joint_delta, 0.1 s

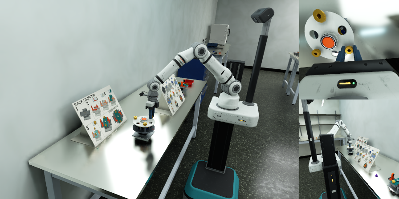R joints 51 44 89 0 46 -138, 434 -471 122, 0 -1 -100, -100 5 0, 24. Torso joints 592. Base. Camera 1668 6 763, -86 -35 -36, -39 92 4

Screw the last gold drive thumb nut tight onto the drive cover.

R499503499501499782476 B500500500
